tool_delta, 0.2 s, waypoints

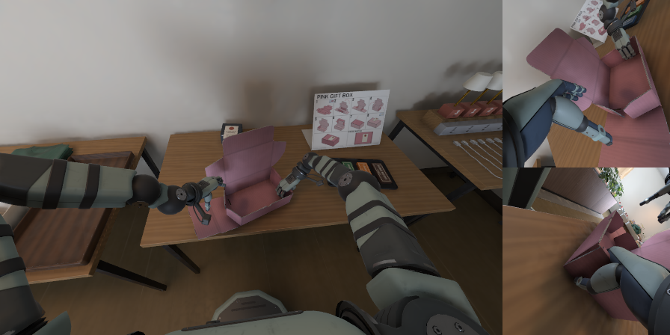R 154 701 429, -8 100 -3, -88 -8 -48, 5, tips 13 30 104, 17 48 105, 4 49 105, -11 49 102. L -124 532 323, 8 99 15, -44 17 -88, 81, tips 13 11 103, 18 -89 104, 3 -90 105, -10 -90 103. Base. Camera 1518, 0 76 65, 100 0 0

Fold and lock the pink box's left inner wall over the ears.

R500500501500500500495t501509497i500495499m500499499r500500499 L500500502499500497500t500499501i500500500m500500500r500500500 B500500500
